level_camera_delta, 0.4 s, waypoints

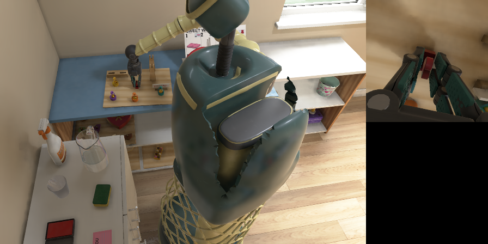R -262 1184 1342, 0 100 1, 100 -1 4, 21. Base. Camera 1230, 2 76 65, 100 -3 0

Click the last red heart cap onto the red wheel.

R501501500500499500479 B500500500
